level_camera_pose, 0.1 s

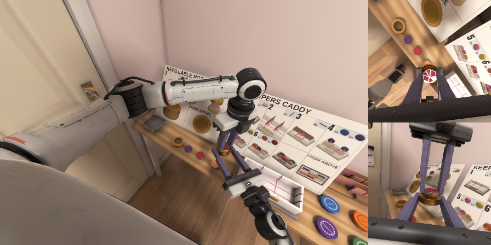R 152 464 292, -33 0 94, 94 1 33, 59. L 155 430 286, 0 100 0, 89 0 46, 37. Base. Camera 592, 0 73 69, 100 0 0
R538616323467500594594501533059 L539607322500600500589500546037 B500500500

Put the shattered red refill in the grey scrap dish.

R538616323467500594594501533045 L539607322500600500589500546029
